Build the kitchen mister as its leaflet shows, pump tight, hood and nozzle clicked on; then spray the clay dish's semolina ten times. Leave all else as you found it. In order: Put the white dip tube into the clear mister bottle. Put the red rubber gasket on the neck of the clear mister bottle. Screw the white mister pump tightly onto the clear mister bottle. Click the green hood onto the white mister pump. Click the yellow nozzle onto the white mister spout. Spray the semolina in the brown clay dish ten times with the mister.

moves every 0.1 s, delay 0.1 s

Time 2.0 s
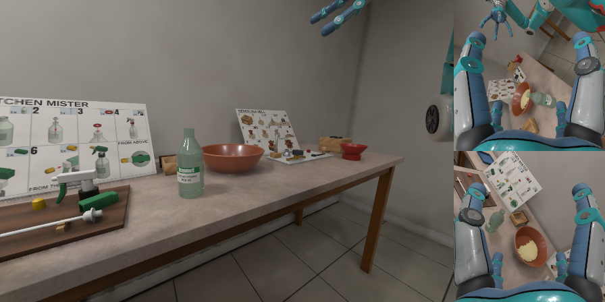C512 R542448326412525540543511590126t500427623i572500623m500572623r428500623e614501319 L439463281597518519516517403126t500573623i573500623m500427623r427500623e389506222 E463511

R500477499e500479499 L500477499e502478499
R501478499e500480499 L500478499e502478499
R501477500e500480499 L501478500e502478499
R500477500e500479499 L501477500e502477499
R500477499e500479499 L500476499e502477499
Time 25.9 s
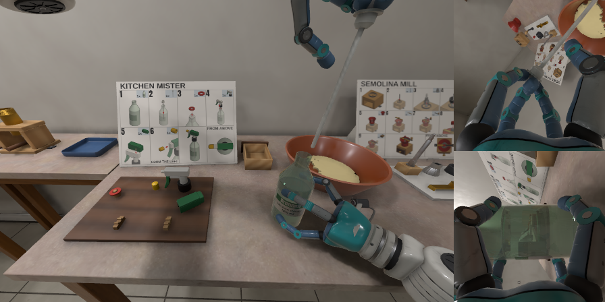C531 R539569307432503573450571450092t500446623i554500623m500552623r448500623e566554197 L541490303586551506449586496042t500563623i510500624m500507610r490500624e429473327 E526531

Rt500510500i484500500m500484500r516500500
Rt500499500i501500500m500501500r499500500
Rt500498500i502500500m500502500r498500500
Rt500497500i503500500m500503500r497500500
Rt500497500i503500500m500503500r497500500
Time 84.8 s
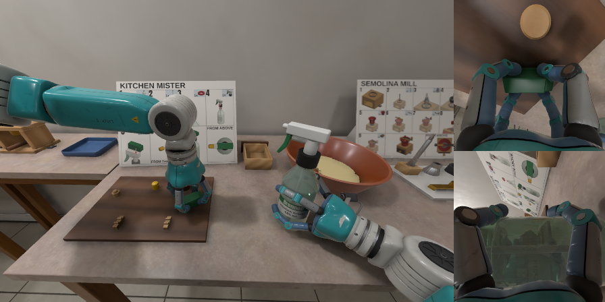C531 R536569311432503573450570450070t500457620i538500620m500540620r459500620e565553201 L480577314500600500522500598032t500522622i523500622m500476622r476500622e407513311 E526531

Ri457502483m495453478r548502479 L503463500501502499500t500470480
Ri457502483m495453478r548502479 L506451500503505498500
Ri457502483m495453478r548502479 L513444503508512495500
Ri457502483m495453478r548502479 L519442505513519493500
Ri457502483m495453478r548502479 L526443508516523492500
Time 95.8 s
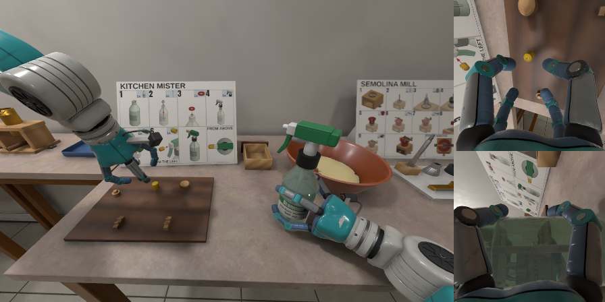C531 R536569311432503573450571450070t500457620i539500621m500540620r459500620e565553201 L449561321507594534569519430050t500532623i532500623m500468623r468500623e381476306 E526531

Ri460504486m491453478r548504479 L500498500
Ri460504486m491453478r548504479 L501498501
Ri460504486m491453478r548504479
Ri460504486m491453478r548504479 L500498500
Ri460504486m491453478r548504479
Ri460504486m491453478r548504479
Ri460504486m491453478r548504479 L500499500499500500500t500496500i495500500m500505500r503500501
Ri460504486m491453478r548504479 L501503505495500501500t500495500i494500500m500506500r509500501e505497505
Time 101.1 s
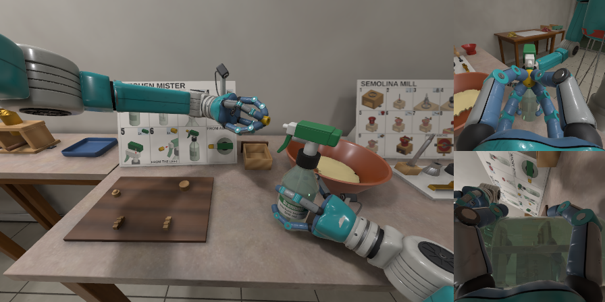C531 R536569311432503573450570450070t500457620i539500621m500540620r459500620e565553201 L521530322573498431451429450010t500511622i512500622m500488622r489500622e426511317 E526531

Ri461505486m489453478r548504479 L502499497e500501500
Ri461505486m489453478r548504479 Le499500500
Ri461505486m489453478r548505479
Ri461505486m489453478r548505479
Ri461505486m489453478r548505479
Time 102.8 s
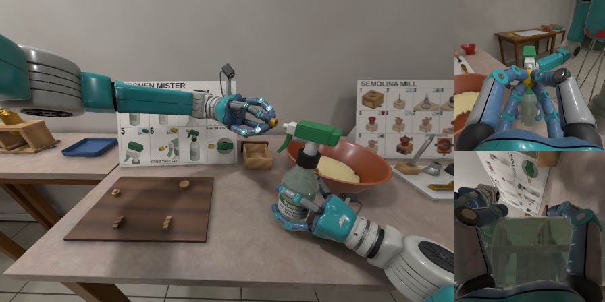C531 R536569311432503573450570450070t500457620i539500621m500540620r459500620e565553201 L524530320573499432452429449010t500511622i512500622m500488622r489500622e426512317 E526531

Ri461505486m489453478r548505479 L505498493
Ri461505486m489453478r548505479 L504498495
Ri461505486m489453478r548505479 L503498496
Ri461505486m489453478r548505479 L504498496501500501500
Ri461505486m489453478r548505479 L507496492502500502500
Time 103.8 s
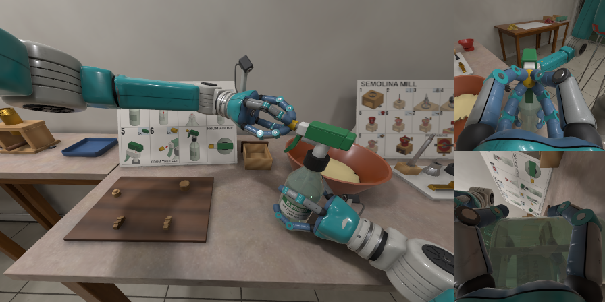C531 R536568310432500573448570452068t500458620i539500620m500539620r462500619e564553201 L531528313573508433457429444010t500511622i512500622m500488622r488500622e427509319 E526531

Ri461506486m490454478r544505482 L501499497499500499500
Ri461506485m490454478r544505482 L495501502497501497500
Ri461506485m490454478r544505482 L491502506497501496500e499504498
Ri461506486m490454478r544505482 L491502507497500496500
Ri461506487m490454479r544505482 L492502507497500497500
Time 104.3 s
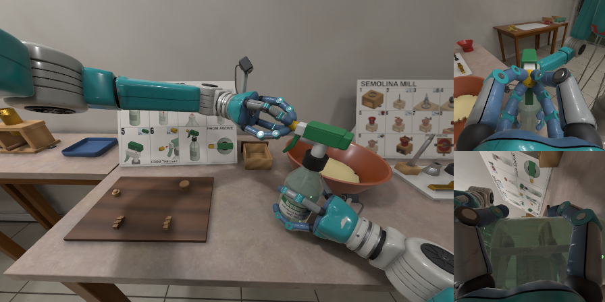C531 R536568310432503573450571450068t500458620i538500620m500539620r462500619e565553201 L529529314573504432454429446010t500511622i512500622m500488622r489500622e427511318 E526531

Ri462506487m490454479r544505482 L494501505
Ri461506487m490454479r544505482 L496499503
Ri461506486m490454479r544505482
Ri461506486m490454479r544505482
Ri461506486m490454479r544505482
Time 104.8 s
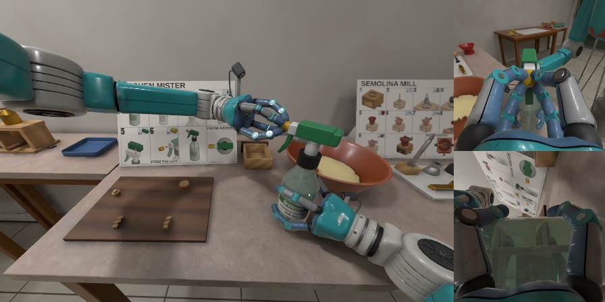C531 R535569311432506573451571449068t500458620i539500620m500539620r462500619e565553201 L528530316573501432453429448010t500511622i512500622m500488622r489500622e427512317 E526531

Ri461506486m490454479r544505482 Lt500478485i468499474m500533472r533499473
Ri461506486m490454479r544505482 L500497500t500492496i487500493m500514493r513500493
Ri461506486m490454479r544505482 L501497498501500501500t500501500i501500500m500499500r499500500
Ri461506486m490454479r544505482 L501497498t500502500i502500500m500498500r498500500
Ri461506486m490454479r544505482 L498498500t500503499i503500499m500497499r497500499
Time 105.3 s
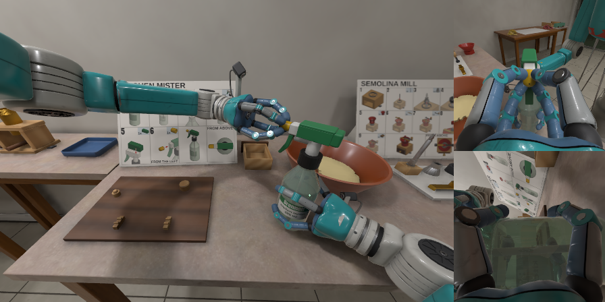C531 R535569311432505573451571449068t500458620i539500620m500539620r462500619e565553201 L528529315573502432453429448013t500513623i514500623m500486623r487500623e427511317 E526531

Ri461506486m490454479r544505482 L490498508t500503499i503500499m500497499r497500499
Ri461506486m490454479r544505482 L481497517t500513500i513500500m500487500r487500500
Ri461506486m490454479r544505482 L475497522502499500500t500521501i521500501m500479501r479500501
R499497498i461506486m490454479r544505482 L473497525505497501500t500527501i527500501m500473501r473500501
R496489491i461506486m490454479r544505482 L474498527509494501500t500528501i529500501m500471501r471500501
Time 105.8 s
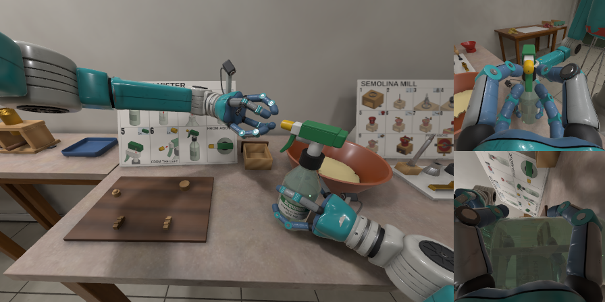C531 R536569311432504573450570450068t500458620i539500620m500539620r462500619e565553201 L521529321574503433454429446035t500525622i524500623m500476623r477500623e424510318 E526531

R494477483500500500500i461506485m490454479r544506482 L479499526513492501500t500528500i529500500m500471500r470500500
R494460474496501498500i461506485m490454479r544506482e509504471 L499501518517490502500t500528500i530500500m500470500r470500500
R496449468491502497500i461506485m490454479r544506482e511503468 L521503509519489502500t500520500i524500499m500476499r475500499e497490504
R502447467486503495500i461506485m490454479r544506482e505501476 L532504500518489502500
R507450471481505494500i460506485m490454479r544506482e501500490 L533504496518488502500t500506500
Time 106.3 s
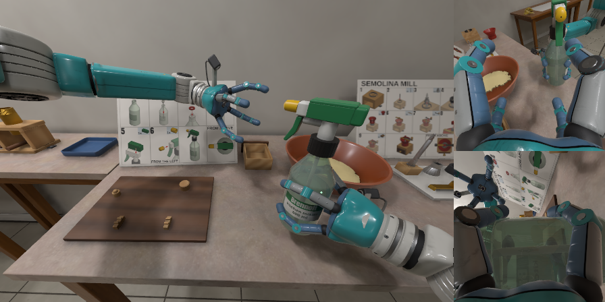C531 R534552299434513574451567444068t500458620i539500620m500539620r462500619e568555187 L520531333584522450467448421124t500569624i569500624m500431624r431500624e417503319 E526531

R518457473478508492500i460506485m490454479r544506482e506499502 L534505494518487501500
R531463473477510491500i460506485m490454479r544506482e515498512 L536505493519487500500
R543472475477512491500i460506485m490454479r544506482 L539504492520487500500
R549481479477514491500i460506485m490454479r544506482 L539504492520487500500
R547490484480513491500i460506485m490454479r544506482 L535504493518488500500
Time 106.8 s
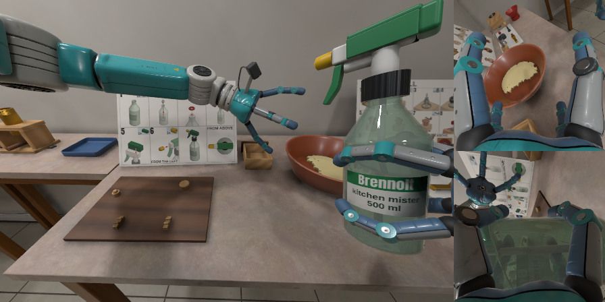C531 R550535285452552571448548430068t500458620i539500620m500539620r462500619e577553192 L540535331591536481488479403126t500573624i573500623m500427623r427500623e424498322 E526531

R542496488484512491500i460506485m490454479r544506482 L530503493516489499500
R539500490485511492500i460506485m490454479r544506482e536486509 L528502494514490498500
R541509494485513491500i460506485m490454479r544506482e547480503 L530504497514490498500e556457503
R544520498483516489500i460506485m490454479r544506482e552475499 L534507500515489499500e560474495
R538531505484518488500i460506485m490454479r544506482e545475501 L535509501512491500500
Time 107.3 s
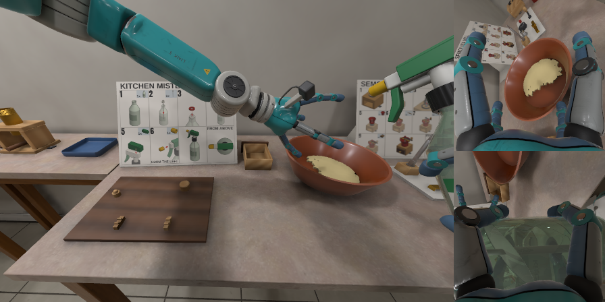C531 R573538279479577560437536431068t500458620i539500620m500539620r462500619e598544196 L557539328593535509507507400126t500573624i573500623m500427623r427500623e450478326 E526531

R528537510486518488500i460506485m490454479r544506482e535477508 L536509502508495500500
R516534511489515489500i460506485m490454479r544506482e523482512 L533509503
R509524509493511492500i460506485m491454479r544506483e513487514 L528508504501499500500
R503512505496506495500i460506485m491454479r544506483e505493509 L517504502
Ri460506485m491454479r544506483e501497504
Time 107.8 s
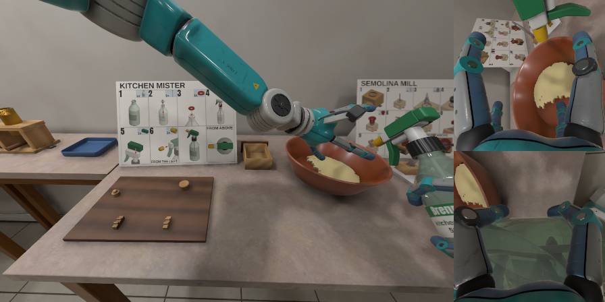C532 R585556284508590544426535442068t500458620i539500620m500539620r462500619e609536200 L575544330593533518513517402126t500573624i573500623m500427623r427500623e466483320 E526531

Ri460506485m491454479r544506482
Ri460506485m491454479r544506482
Ri460506485m491454479r544506483
Ri460506485m491454479r544506483
Ri460507484m491454479r544506482
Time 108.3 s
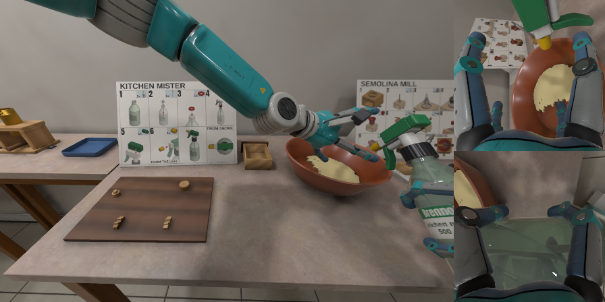C531 R585557284509590543426535443068t500458620i539500620m500539620r462500619e609536200 L575544330593533518513517402126t500573624i573500623m500427623r427500623e467483320 E526531

Ri460507484m491454479r544506482
Ri460507484m491454479r544506482
Ri460507484m491454479r544506482
Ri460507484m491454479r544506482
Ri460507484m491454479r544506482
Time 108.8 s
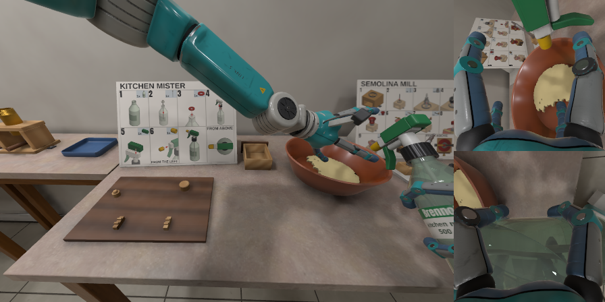C531 R585557284509590543426535443068t500458620i538500620m500539620r462500619e609536200 L575544330593533518513517402126t500573624i573500623m500427623r427500623e467483320 E526531

Ri460507484m491454479r544506482 E495500
Ri460507484m491454479r544506483 E477500
Ri460507484m491454479r544506483 E455500
Ri460507484m491454479r544506483 E443500
Ri460507484m491454479r544506483 E452500
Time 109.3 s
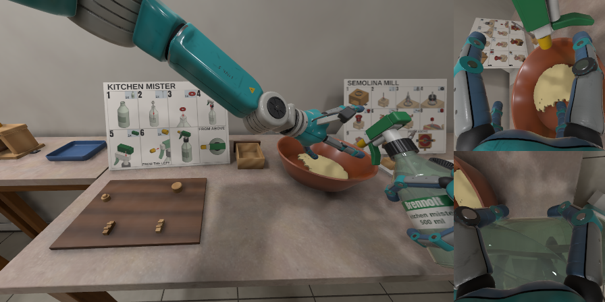C531 R578557293505590544433535435068t500458620i538500620m500539620r462500619e611536212 L563544338590533529524517404126t500573624i573500623m500427623r427500623e456483316 E520531

Ri460507484m491454479r544506483
Ri460507484m491454479r544506483
Ri460507484m491454479r544506483
Ri459507484m491454479r544506483
Ri459507484m491454479r544506483
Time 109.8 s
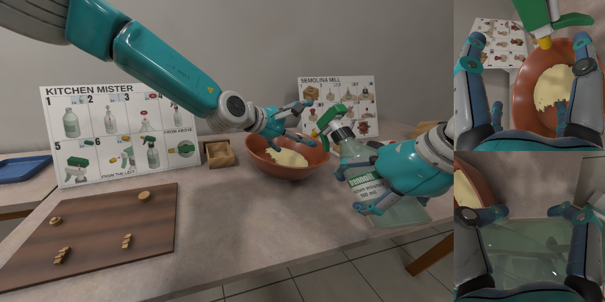C531 R569557302499590544442535426068t500458620i538500620m500539620r462500619e612536227 L548544345585533540537517409126t500573624i573500623m500427623r427500623e445483309 E512531

Ri459507484m491454479r544506483
Ri459507484m491454479r544507483 L500498499
Ri459507484m491454479r544507483 L505501499500499500500
Ri459507484m491454479r544507483 L512506499500499501500
Ri459507484m491454479r544507483 L516507500499499502500
Ri459507484m491454479r544507483 L516505503499498502500
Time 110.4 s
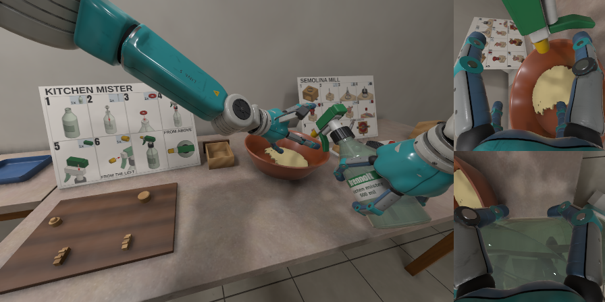C531 R569557302499590544442535426068t500458620i538500620m500539620r462500619e612536227 L552547345584535541537517409126t500573624i573500623m500427623r427500623e450485308 E512531

Ri459507484m491454479r544507483 L514492494
Ri459507484m491454479r544507483 L510477478
Ri459507484m491454479r544507483 L507474475t500501499
R498499498499500500500t500530490i459507484m491454479r544507483 L505483482t500505497
Ri459507484m491454479r544507483 L504490488t500511495
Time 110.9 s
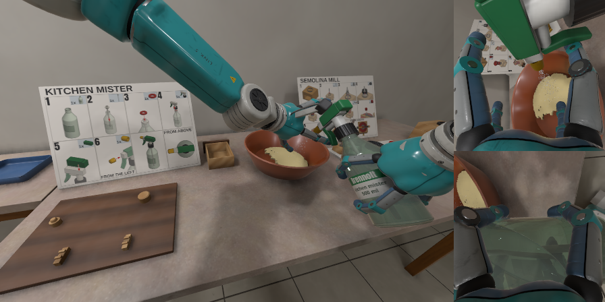C531 R569555302498588547441537428068t500458620i539500620m500539620r462500619e612536226 L556541340583536543539519410120t500561627i573500623m500427623r427500623e456476307 E512531

Ri459507484m491454479r544507483 Lt500515494
Ri459507484m491454479r543507483 Lt500519493
Ri459507484m491454479r543507483 Lt500520492
Ri459507483m491454479r543507483 L504494493t500521492
Rt500530491i459507484m491454479r543507484 L503505504t500522491
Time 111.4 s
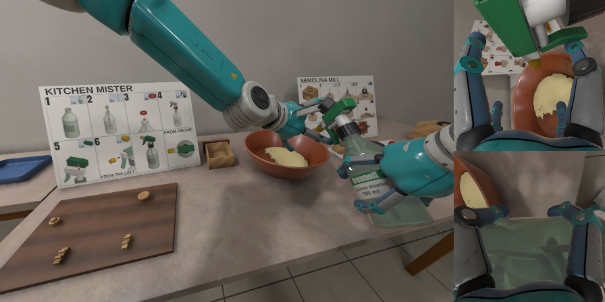C531 R569555302498587548440538429068t500458619i539500620m500539620r463500619e612536225 L555541340583536544539520410124t500565625i573500623m500427623r427500623e456475307 E512531

Ri459507484m491454479r543507484 L500519518t500522491
Ri459507484m491454479r543507484 L497521519t500517491
Ri459507483m492454479r544507483 L497511510
Ri459507483m492454479r544507483 L502491490t500504497
Ri459507483m492454479r544507483 L506473472t500500499
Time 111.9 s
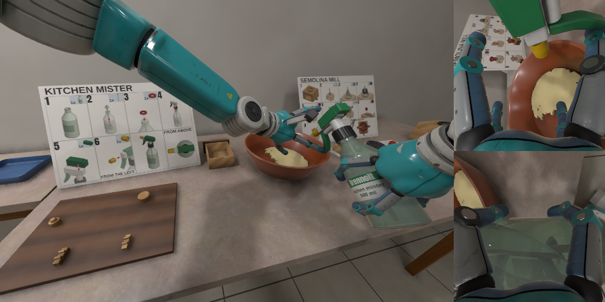C532 R569557302498589545441536427068t500458619i538500620m500539620r462500619e612536226 L555548346583535542539518409126t500583618i573500623m500427623r427500623e454486306 E512531

Ri459507483m492454479r544507483 L506472472t500499501
Ri459507483m492454479r543507483 L505484482t500501499
Ri459507483m492454479r543507483 L503501500t500507497
Ri459507483m492454479r543507484 L499517518t500510496
Ri459507483m492454479r543507484 L496520521
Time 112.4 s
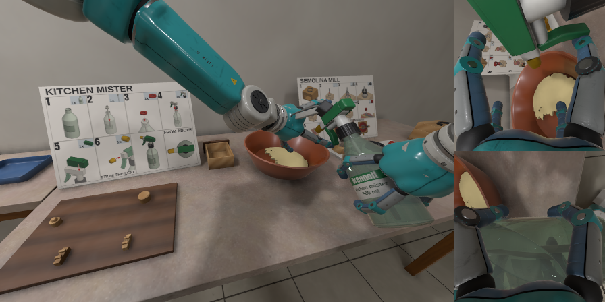C531 R569556302498588547441537428068t500458619i538500620m500539620r463500619e612536225 L556545343583536542538519410126t500576622i573500623m500427623r427500623e455481307 E512531

Ri459507483m492454479r543507484 L496510511
Ri459507483m492454479r543507483 L501490491499500499500t500498501
Ri459507483m492454479r543507483 L506472474t500494502
Ri459508483m492454479r543507483 L506472474t500495502
Ri458508483m492454479r543507483 L504484484t500499500
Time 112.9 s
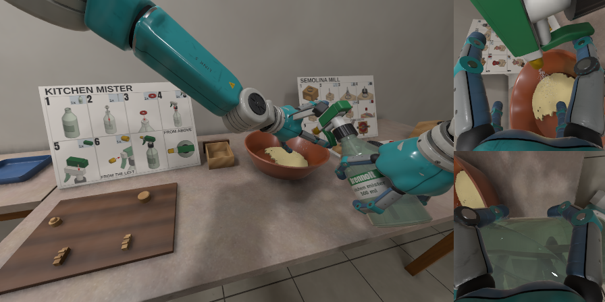C531 R569555302498588547441537428068t500458619i538500620m500539620r463500619e612536226 L556542340583535543538519410125t500566625i573500623m500427623r427500623e455477307 E512531

R499504499496499499500i458508483m492454479r543507484 L502501502t500507498
Ri458508483m492454479r543507484 L499517519t500510496
R498502500i458508483m492454479r543507484 L496520522t500510496
Ri458508483m492454479r543507484 L496510512t500508497
Ri458508483m492454479r543507483 L501491492t500502500
